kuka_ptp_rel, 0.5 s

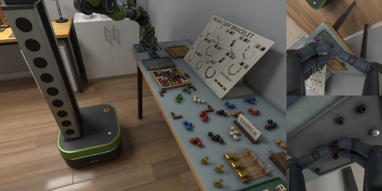R joints -44 29 48 -38 -63 -96, 534 146 808, 0 9 -100, -91 42 4, 13, tips 0 -16 129, 12 14 130, -12 14 130. L joints 29 3 109 12 -88 -155, 473 343 961, 0 -50 -87, 71 61 -35, 13, tips 0 15 130, 12 -15 131, -12 -14 131. Torso joints 716. Base. Camera 190 -990 1308, 20 75 -63, 97 -26 0

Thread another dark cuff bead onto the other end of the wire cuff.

R: PTP_REL {A1 -0.05, A2 0.37, A3 -0.83, A4 -0.15, A5 0.33, A6 0.36}
R: GRIP(2.8)
R: SET_thumb({thumb_x 0.0, thumb_y 5.2, thumb_z -0.1})
R: SET_index({index_x 0.0, index_y -5.2, index_z 0.2})
R: SET_middle({middle_x 0.0, middle_y -5.2, middle_z 0.2})
L: GRIP(12.2)
